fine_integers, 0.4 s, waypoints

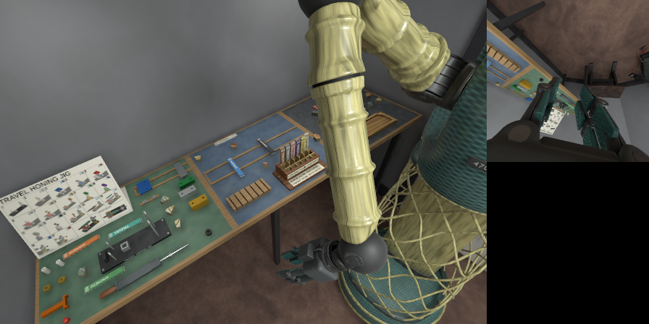R 700 -180 283, 32 -50 -80, 84 54 0, 38. Base. Camera 903 -7 954, -38 -60 -71, -78 62 -11
70040,-18048,28287,12269,22396,-4099,3832,0,0,0

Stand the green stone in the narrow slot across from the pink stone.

70264,-18002,28211,12334,22362,-4118,3832,4259,-61,-300
